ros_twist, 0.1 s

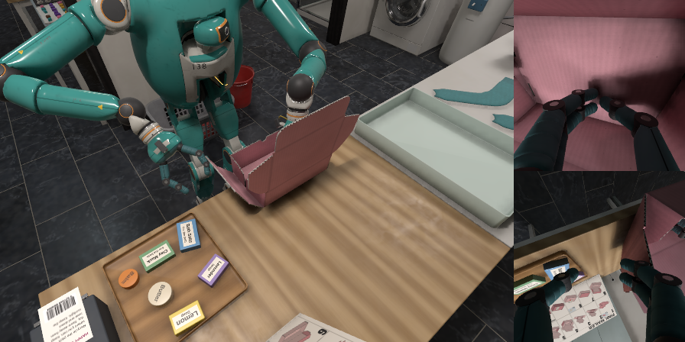R 498 -243 887, 72 30 -62, -5 92 39, 59, tips 0 -39 146, 12 38 147, -12 37 147. L 555 41 821, 26 -24 -94, -4 97 -26, 2, tips 0 9 144, 12 -10 147, -12 -10 147. Base. Camera 1008 -362 1480, -56 35 -75, 54 84 -2

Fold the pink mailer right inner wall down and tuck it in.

right_twist: {linear: {x: 0.014, y: 0.128, z: 0.082}, angular: {x: 0.31, y: 0.51, z: 0.24}}
right_gripper: {position: 0.060}
right_thumb: {thumb_x: 0.000, thumb_y: 0.000, thumb_z: 0.000}
right_index: {index_x: 0.000, index_y: 0.000, index_z: 0.000}
right_middle: {middle_x: 0.000, middle_y: 0.000, middle_z: 0.000}
left_twist: {linear: {x: 0.000, y: 0.000, z: 0.000}, angular: {x: 0.00, y: 0.00, z: 0.00}}
left_gripper: {position: 0.023}
left_thumb: {thumb_x: 0.000, thumb_y: 0.000, thumb_z: 0.000}
left_index: {index_x: 0.000, index_y: 0.000, index_z: 0.000}
left_middle: {middle_x: 0.000, middle_y: 0.000, middle_z: 0.000}
cmd_vel: {linear: {x: 0.000, y: 0.000}, angular: {z: 0.00}}
